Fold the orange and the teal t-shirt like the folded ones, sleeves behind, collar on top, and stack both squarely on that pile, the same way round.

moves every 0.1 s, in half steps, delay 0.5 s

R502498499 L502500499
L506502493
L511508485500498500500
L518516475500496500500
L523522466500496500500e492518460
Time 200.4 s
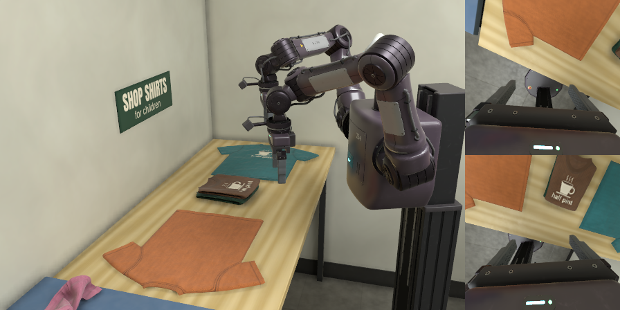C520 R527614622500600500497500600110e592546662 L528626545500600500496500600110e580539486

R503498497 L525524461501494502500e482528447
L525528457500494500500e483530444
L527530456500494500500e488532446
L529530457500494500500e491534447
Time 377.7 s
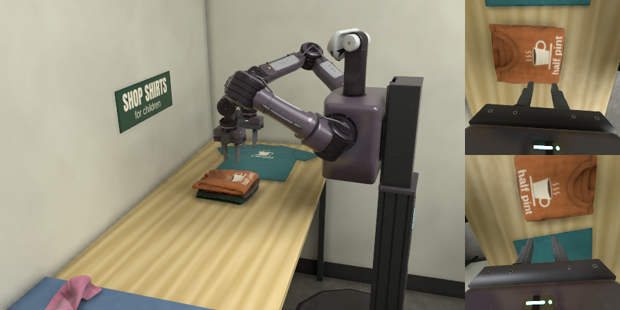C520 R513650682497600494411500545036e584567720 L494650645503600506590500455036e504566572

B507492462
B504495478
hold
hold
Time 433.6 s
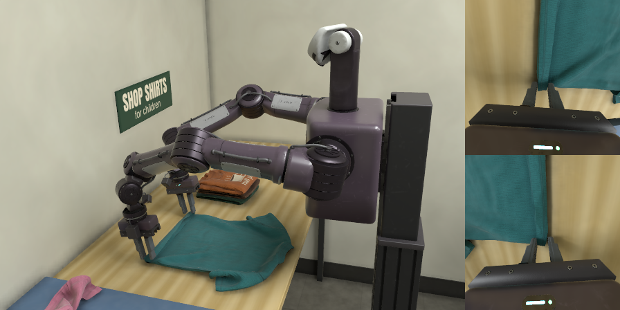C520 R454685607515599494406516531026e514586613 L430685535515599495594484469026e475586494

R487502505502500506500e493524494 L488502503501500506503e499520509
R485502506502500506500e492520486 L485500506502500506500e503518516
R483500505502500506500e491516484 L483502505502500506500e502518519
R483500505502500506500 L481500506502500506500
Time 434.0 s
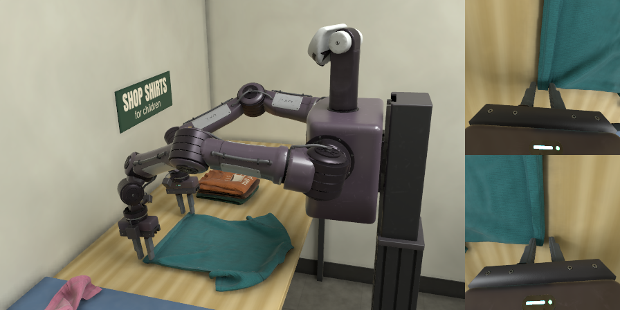C520 R452686607511599496406511532026e515586615 L428685535510599497594490468026e474586491

R481500506502500506500 L482500508502500506500
R482502508502500506500 L483502505501500506500
R482500508502500506500 L483500505501500506500
R483500507502500506500 L483500505502500506500
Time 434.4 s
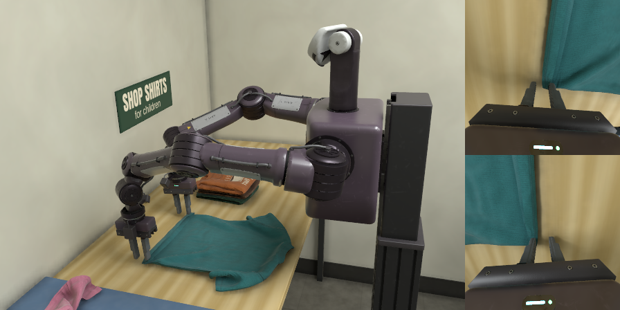C520 R448686609506600497405507532026e515589615 L424686537506600498595494468028e474589492

R486500504501500506500 L484500504502500506500
R488500503501500506500e495520489 L488500503502500506500e504522514
R491500504502500506500e493520490 L490500502502500506500
R494500502502500506500 L494500501502500506500
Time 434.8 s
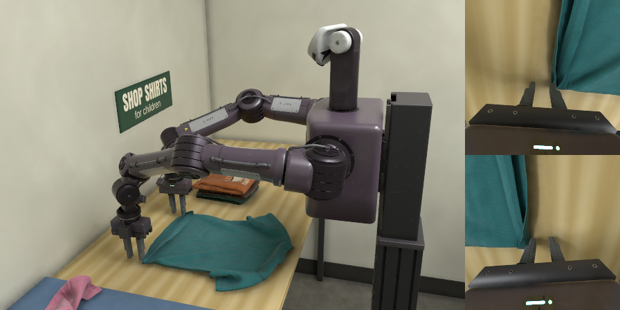C520 R443687611502600499405503532026e513591612 L419687538502600499595498468029e475591495

R498496501502500506500 L498494501502500506500
R503492501502500504500 L502490499
R504484500502500504503 L506484498502500504500
R506474499 L507476495
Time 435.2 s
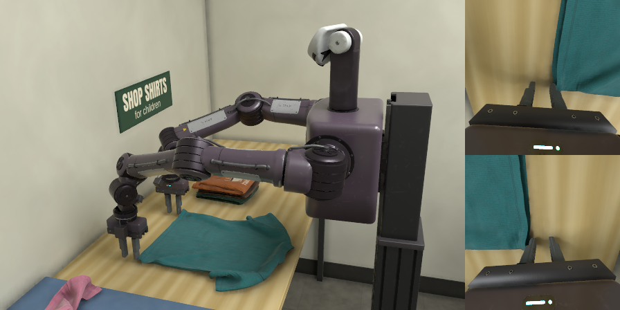C520 R439687612498600500405498532026e513593611 L415687540498600501595502468029e475593496

R509464501 L507466495
R508458499 L507458497
R509460501501500502500 L508460494
R509462501 L508462494
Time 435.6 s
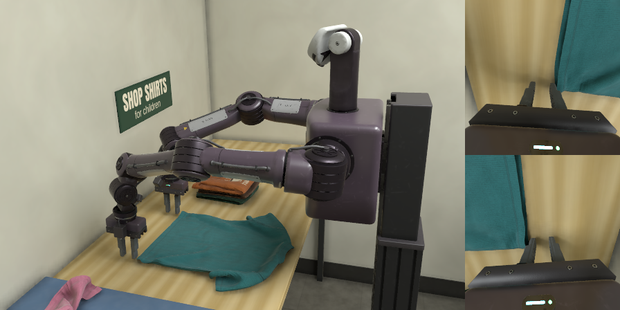C520 R438686612495600501405495531026e514592613 L414685540495600502595506468029e474591493

R514464498 L512464493
R523466497499500498500 L518466490
R531466496498500496500 L528468484499500498500
R538466492 L535466481
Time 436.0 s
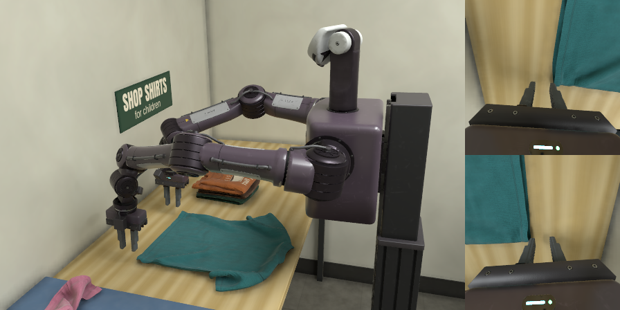C520 R439677612494600502405494532029e516586616 L415677539494600502595506468029e474586490

R546466491499500498500 L541466478499500498500
R554468490498500496500 L548466475498500496500
R556468489498500496500 L554468473498500496500e506474463
R561468489e532466523 L555470472e510466463
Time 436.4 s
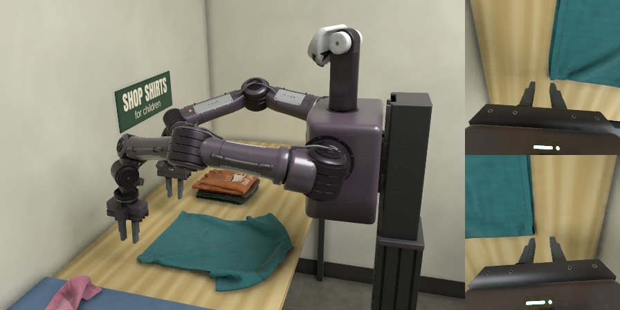C520 R443670612495600501405495532029e519581620 L418670537495600502595506468029e474581485

R564470488498500496500e535462520 L557472471498500496500e513466464
R566472487 L561472470e512476462
R564476488e533478521 L559476470498500496500e512478462
R562480487498500496500e532474514 L555480472e517474469
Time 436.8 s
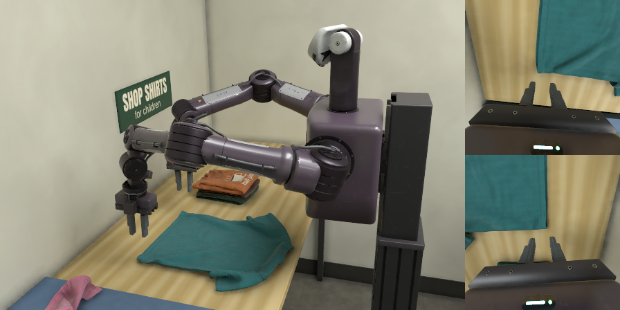C520 R454663610497600501405497532029e526576629 L428663532496600501595504468029e475575474

R560484487e529480512 L554484473498500496500e515478470
R558488488 L554488473e512490471
R554490488499500498500 L551492476
R554492488 L551494476
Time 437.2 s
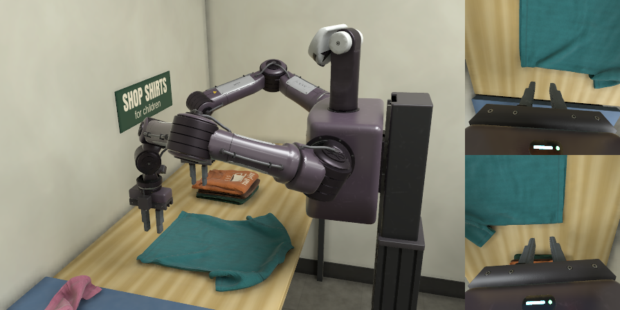C520 R468657607498600500405498532029e536568635 L441657526498600500595502468029e479568464

R554492488 L551492476
R555494487e527494512 L551492476e513494470
R555494487e529484507 L551494476e519484474
R554494488e529484507 L551494476e520484476
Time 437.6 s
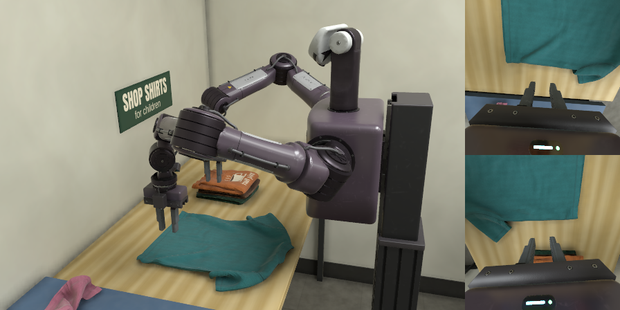C520 R480654605500600499405500532029e544565639 L452654520500600500595500468029e483565455

R552494489 L549496477e516494476
R548496490 L545496479e512500477
R544498490 L540498481
R539498490 L537498484
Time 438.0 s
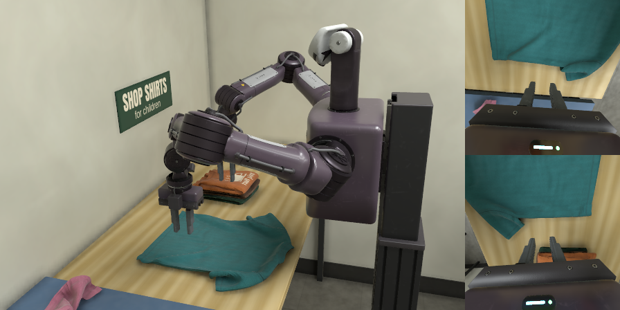C520 R492653602500600499405500532029e551563643 L463653515499600500595501468029e486563448

R535498491 L533498486
R534498492 L529498486
R527498493 L525498487
R524498494 L522498491
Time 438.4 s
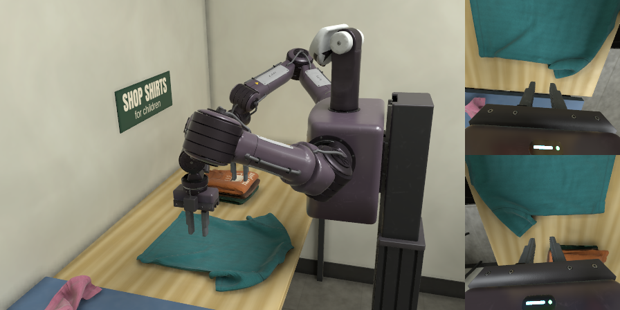C520 R503652600500600499405500532029e558563646 L473653511500600500595500468029e490563442

R516498496 L517500493
R508500499
hold
hold
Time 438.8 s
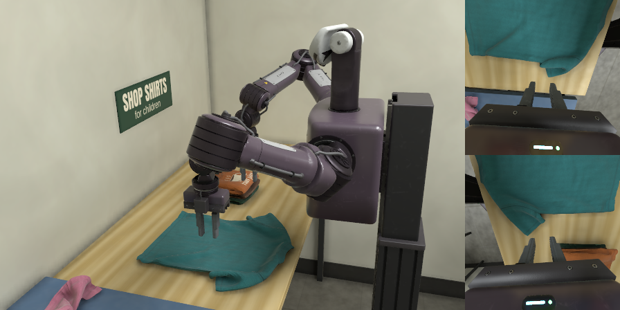C520 R510652598500600499405500532029e562564648 L480652508500600500595500468029e492564438

R502498499
hold
L502498499
R501498497 L501498502
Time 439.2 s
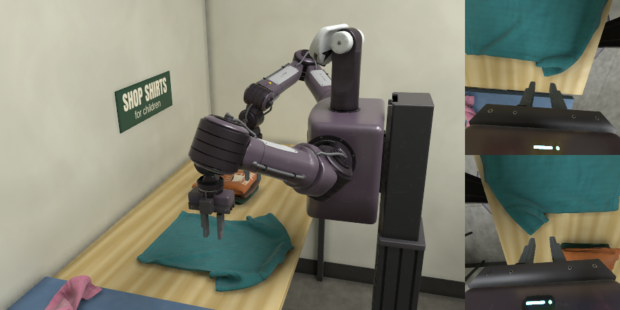C520 R511652598500600499405501532029e563565648 L481652507500600500595500468029e492564437

R499498498
R499498498
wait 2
R510510498 L505508496
R519522498502500499497 L510520493500500500497
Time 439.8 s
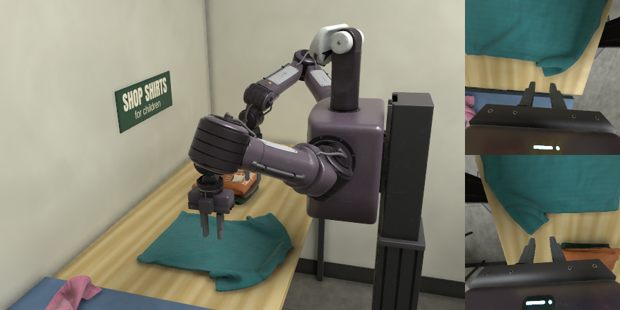C520 R511652598500600499405501532029e562564648 L481652508500600500595500468029e492564437

R527532497 L516532491
R531538496500498500500e503512507 L518540490500502500500e495512498
R534546494e503516507 L521546489e493514499
R537550495501498502500e499522509 L521548489500502500497e488520498
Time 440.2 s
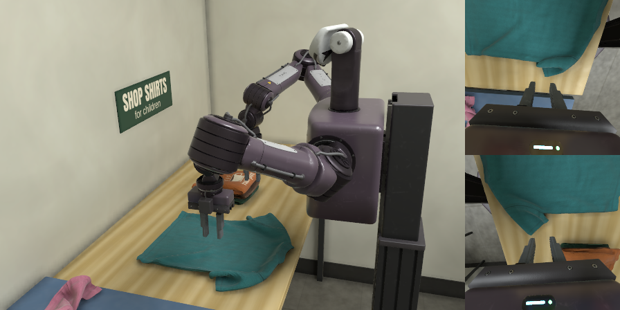C520 R512653597500600499405501532029e562565648 L481653507500600500595500468029e492564437

R533550495501498502496e495522509 L519548490e487522501
R527546497500498500494 L516546491500502500500e487520501
R523544497 L512544493
R516542497e487530505 L510542493500502500497
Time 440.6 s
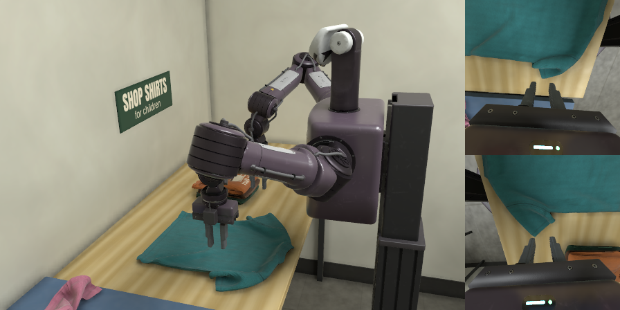C520 R518662597501600500405501531026e563568650 L485662505500600500594500467026e491568436

R510540498501498502500e485530506 L507540497e488530503
R504536500e487532505 L504536498e487538501
R502534499e487536505 L502534499e487538501
R502532499e488530503 L502532499
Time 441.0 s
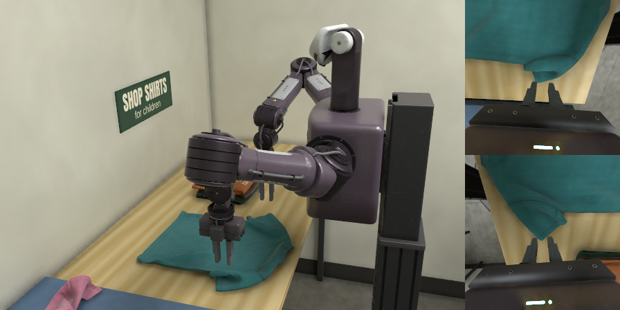C520 R524673596501600500404501529020e561573651 L488673503500600500594500466023e488572437

R502528499e490524502 L502528499
R502522499e492522501 L502522499e494522501
R502516499e496520502 L500514500e497526493
R502510499e499516503 L502510499e498520496
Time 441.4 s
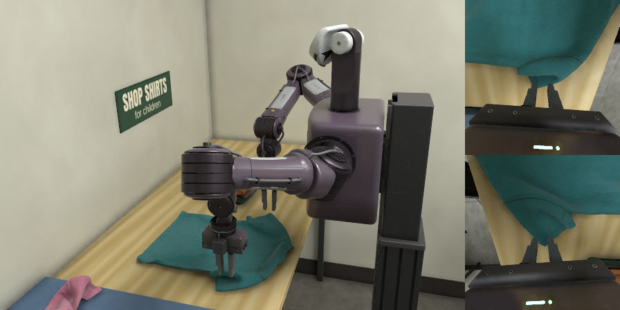C520 R525681596500600500404500529020e559580653 L489681503501600500594499465020e485580437

Re497508499 L502506499
hold
hold
R502500499
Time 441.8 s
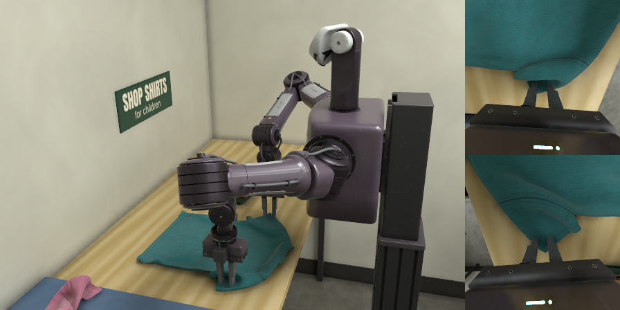C520 R525687596500600500404500529020e557585653 L489686503501600500594499465020e484585437

hold
R502504499 L502502499
R502506499 L502504499
R502508499 L502504499
R500508500 L502504499
R500506500
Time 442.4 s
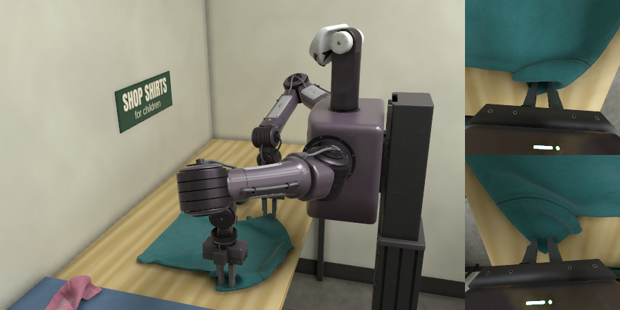C520 R525687596500600500404500529020e558586653 L489687503500600500594500465020e484586438

R502504499
hold
L500500500
R502502499 L500502500
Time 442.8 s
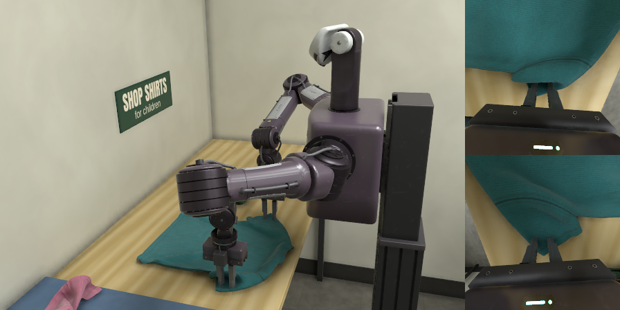C520 R525689596500600500404500529020e557587653 L489688503500600500594500465020e484586438

L502502499
R503502501 L504502498501498502500
R503502503500502500500 L505502496501494502500
R504502505 L504502494500488500500
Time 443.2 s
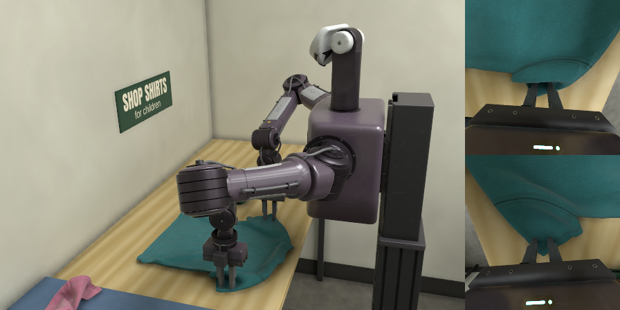C520 R525689596500600500404500529020e557587653 L489689503500600500594500465020e484586438

R505502507500502500500 L505502491500486500500
R507502506500504500500 L507502491500482500500
R508502508 L508502488499480498500
R508502508500502500500 L510502487499480498500
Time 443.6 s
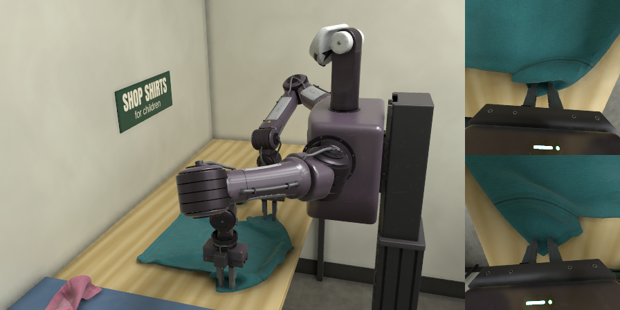C520 R525689596500600500404500529020e557587653 L489689503500600500595500467020e484587437

R508502508500504500500 L510502487500478500500
R508502508 L507504486500478500500
R509502507502504499500 L507504486500480500500
R508502508 L507502486500478500500
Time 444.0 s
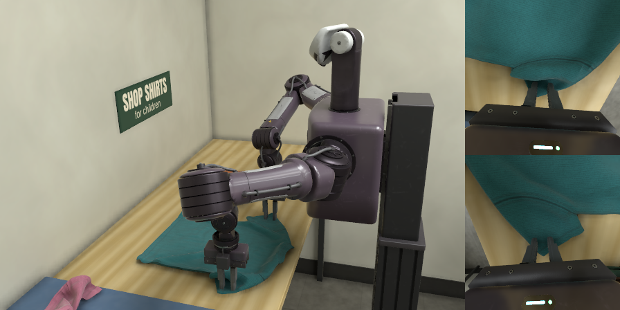C520 R526689597500600500405500531020e560588654 L490689501500600500598500480020e485588435

R508502508499504498500 L507502486500478500500
R508502509 L510502487499480498500
R508502509500502500500 L510502487499480498500
R508502508502504499500 L508504488500478500500
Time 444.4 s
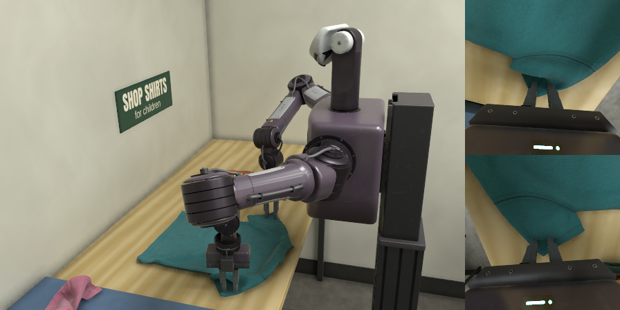C520 R527689599499600500406499533020e562588655 L491689499500600501600500495020e487589432

R509502507502504499500 L508502488498478501500
R509504505 L508502488498482501500
R507504506500502500500 L506502489500484500500
R507502506 L507502491499488498500
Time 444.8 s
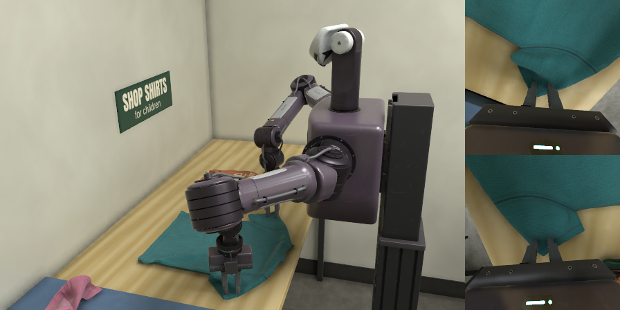C520 R528689601500600499406500535020e565588656 L493689496500600501599500511020e490590429

R507502506 L506504493499492498500
L505504496500494500500
hold
hold
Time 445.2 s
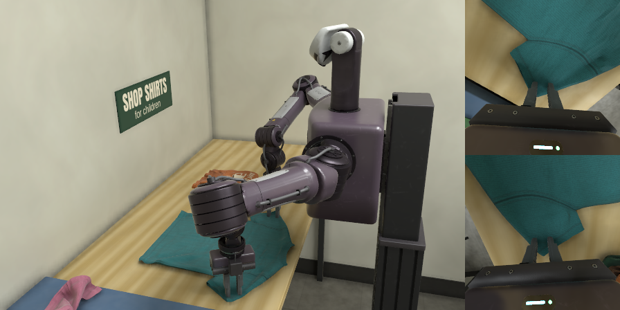C520 R529689602500600500407500537020e567589656 L494689494499600501597501526020e492591426

hold
R503496501 L503496497497502499500
R503488501 L503488497
R503480501 L500480500
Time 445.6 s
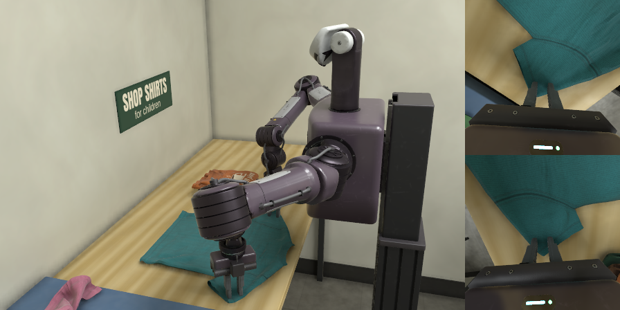C520 R529689602500600500407500538020e568589657 L494689494499600501595500530020e492591426

R502474499 L499474498500502500500
R502472499500498500500 L500472500500504500500
R504474498502496499500 L498472501499504498500
R502482499502490499500 L494472502497510499500
R500488500499486498503 L493474505498518501503
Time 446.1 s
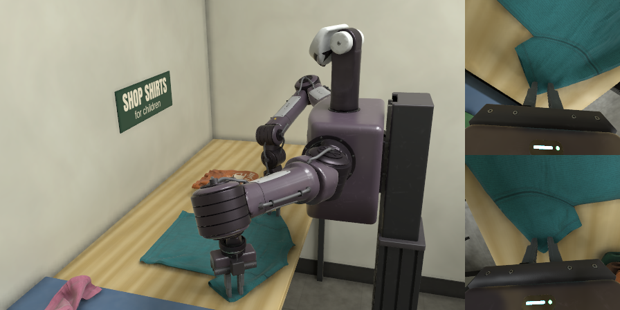C520 R529687603500600500407500538020e569588657 L494687494500600500596500529020e492590426

R500490500500482500500 L489476511500522500500
R502490499500478500500 L486476517500526500500
R501492497500476500500 L482476523500528500500
R499492498500476500500 L476476530500528500500e479474533
